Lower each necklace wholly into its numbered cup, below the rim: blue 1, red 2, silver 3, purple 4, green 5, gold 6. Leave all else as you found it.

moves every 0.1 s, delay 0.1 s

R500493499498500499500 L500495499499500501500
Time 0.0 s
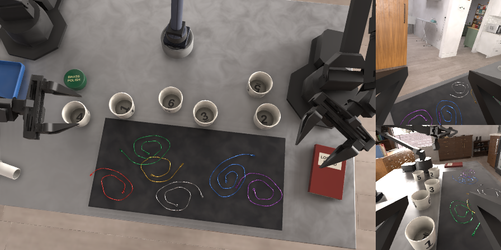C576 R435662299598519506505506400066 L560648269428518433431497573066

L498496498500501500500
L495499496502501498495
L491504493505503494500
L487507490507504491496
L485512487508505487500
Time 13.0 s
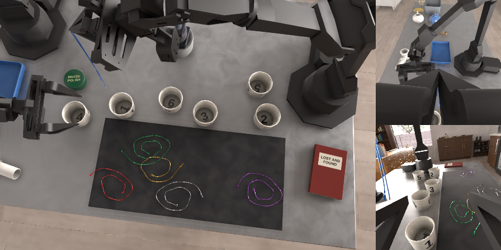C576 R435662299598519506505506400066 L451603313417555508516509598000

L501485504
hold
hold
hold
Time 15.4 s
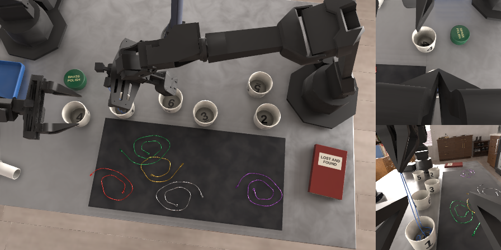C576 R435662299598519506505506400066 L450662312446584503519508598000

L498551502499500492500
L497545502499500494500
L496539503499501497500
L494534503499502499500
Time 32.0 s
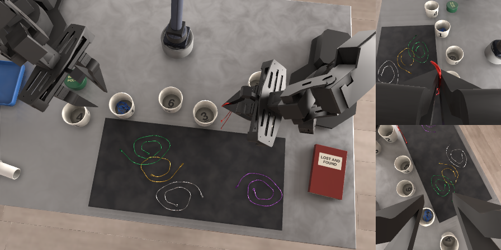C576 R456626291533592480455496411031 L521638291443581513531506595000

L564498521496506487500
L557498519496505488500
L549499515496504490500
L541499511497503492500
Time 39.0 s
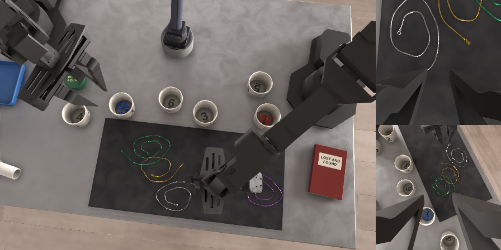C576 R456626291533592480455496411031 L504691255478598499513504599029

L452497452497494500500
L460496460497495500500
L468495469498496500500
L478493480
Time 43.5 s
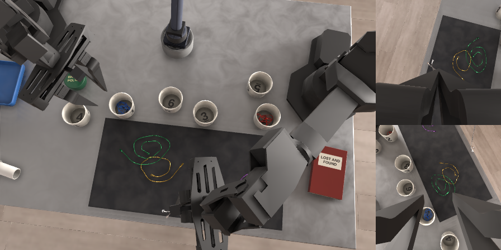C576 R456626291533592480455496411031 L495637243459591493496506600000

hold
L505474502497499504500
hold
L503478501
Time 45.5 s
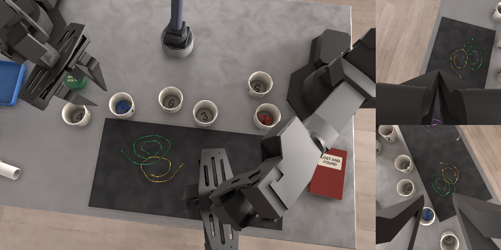C576 R456626291533592480455496411031 L497631244459591492495507600000

L503481501
hold
hold
hold
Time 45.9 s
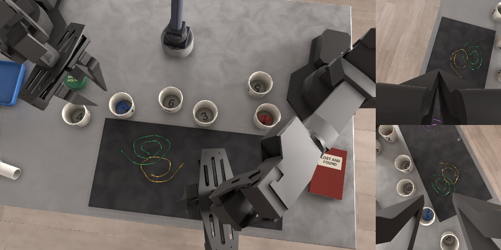C576 R456626291533592480455496411031 L497631244459591492495507600000

hold
L503482507498500503500
L503483514498501503500
L505481522498503503500
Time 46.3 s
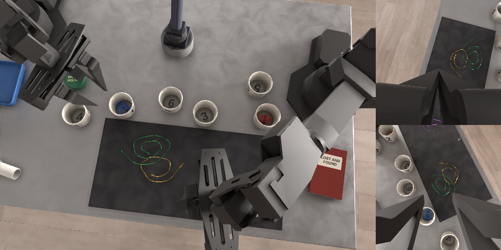C576 R456626291533592480455496411031 L497631244459591492495507600000

L506480530497504503500
L507479538497505502500
L509480545497506502500
L512483554498508501500
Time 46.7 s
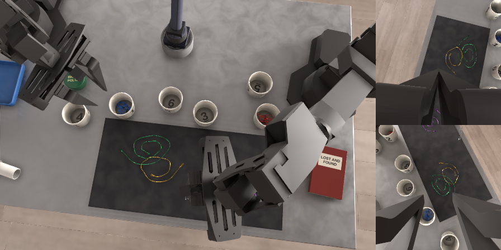C576 R456626291533592480455496411031 L499630250459591493497506600000

L514485562498509501500
L516487567498510501500
L517488571498512501500
L518489571499513501500
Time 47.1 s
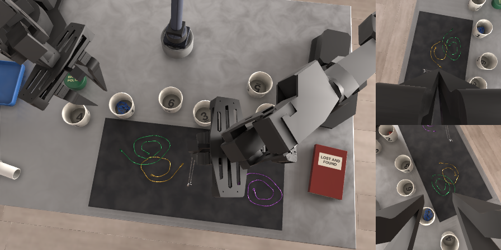C576 R456626291533592480455496411031 L503628267460592496506507600000

L518491569499513501500
L517492562499512501500
L514493555499512501500
L512493546499510501500
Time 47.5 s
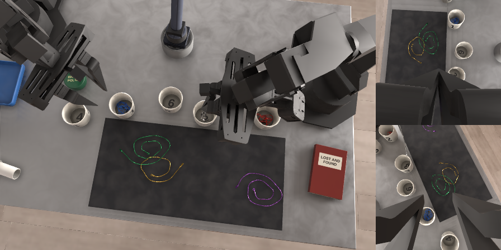C576 R456626291533592480455496411031 L508628288462592502520506598000

L510493539499509501500
L509494531499507501500
L507494524499506502500
L506494516
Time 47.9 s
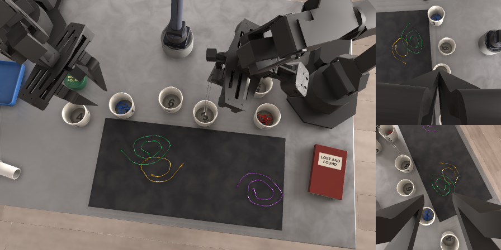C576 R456626291533592480455496411031 L510628301463593505530507595000

hold
hold
L502493503500500502500
hold
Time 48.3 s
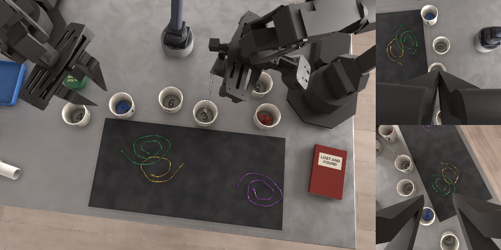C576 R456626291533592480455496411031 L512628304463593506533507594000

hold
hold
hold
hold
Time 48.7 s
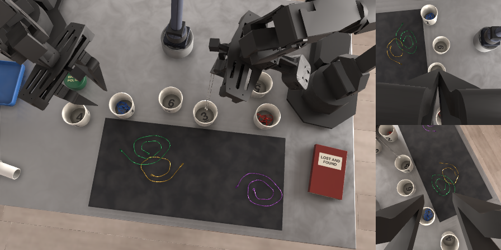C576 R456626291533592480455496411031 L512628304463593506533506594000

hold
hold
R499486503498500497500
L501494502
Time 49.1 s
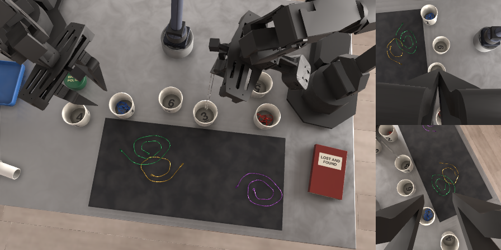C576 R456626291533592480455496411031 L512628304463593506533506594000

L501501503499501502500
L500511503499502503500
L501525504
L501537504499502502500
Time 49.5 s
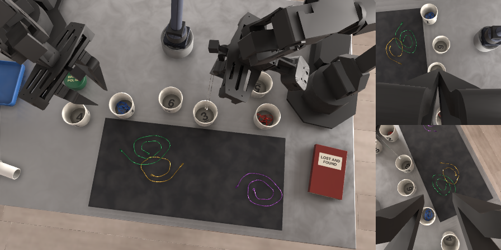C576 R456626291533592480455497411031 L512630304464593506533506594000

L501548506499502501500
L501556507500502500500
L500561506500502500500
L498562504500502500500
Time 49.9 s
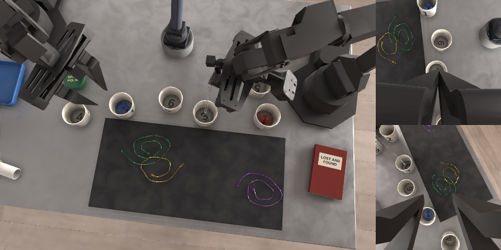C576 R456626291533592480455497411031 L512646305465593507535506594000

L498562502
L498562502500502499500
L498560502
L497558501
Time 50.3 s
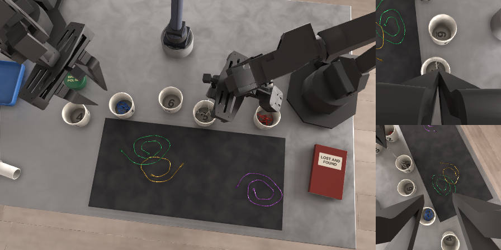C576 R456626291533592480455497411031 L512666305466594507536506593000

L496554502500501500500
L495549503
L494542503500502500500
L494536503
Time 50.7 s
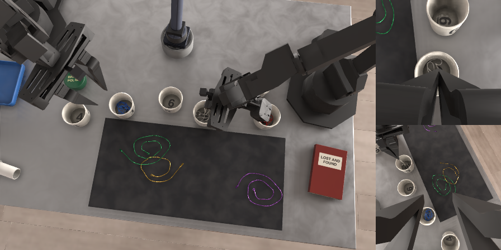C576 R456626291533592480455497411031 L511684305468594508537505593000

L494529502
L495522502
L495513502
hold
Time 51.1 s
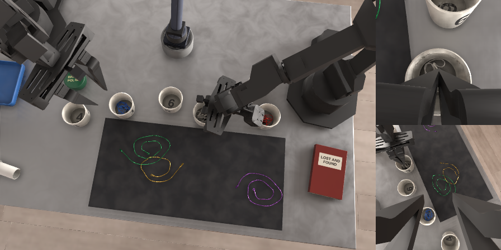C576 R456626291533592480455497411031 L510695305468594508538505592000

hold
hold
hold
L498498502500501501512
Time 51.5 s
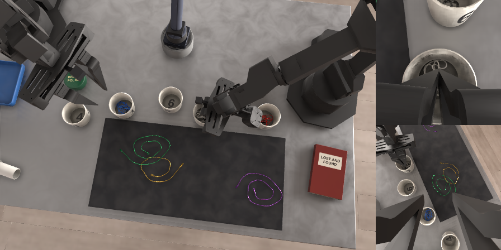C576 R456626291533592480455497411031 L509697306468594508538505592000

hold
hold
hold
hold
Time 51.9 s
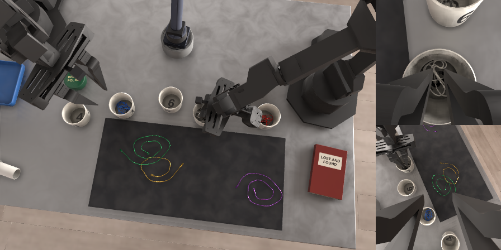C576 R456626291533592480455497411031 L509697306468594508538505592012

hold
L497483498499499502500
L497470494498498503500
L499457488498497504500
